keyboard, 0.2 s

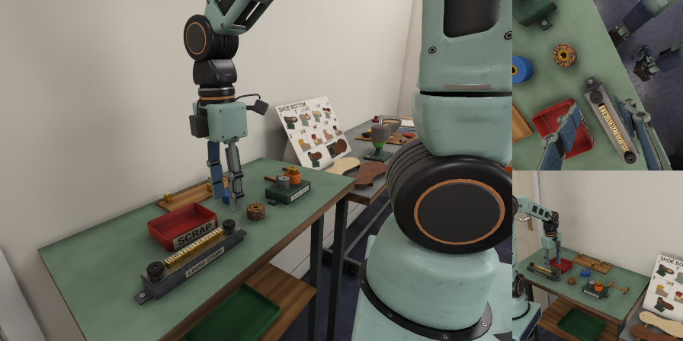R -71 231 468, 0 100 0, 59 0 -81, 60. Base. Camera 343, -2 36 93, 100 5 0

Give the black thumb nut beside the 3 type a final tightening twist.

> d9 r38 s7
